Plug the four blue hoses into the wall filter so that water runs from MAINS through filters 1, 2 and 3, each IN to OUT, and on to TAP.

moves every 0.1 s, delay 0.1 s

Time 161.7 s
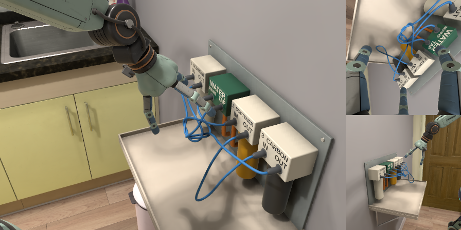C536 R503604410550584520578446532142t500417647i571541647m430541647e411512349

Rt500501500
hold
hold
hold
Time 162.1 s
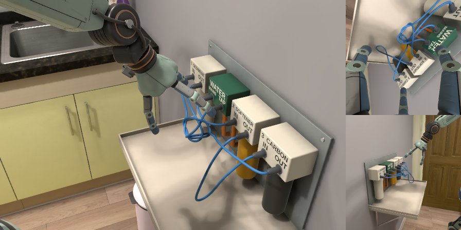C536 R503604410550584520578446532142t500418647i571541647m429541647e411512349

hold
hold
hold
hold
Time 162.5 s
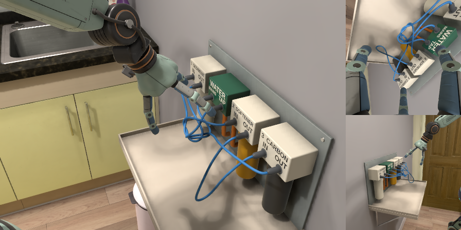C536 R503604410550584520578446532142t500418647i571541647m429541647e411512349

done
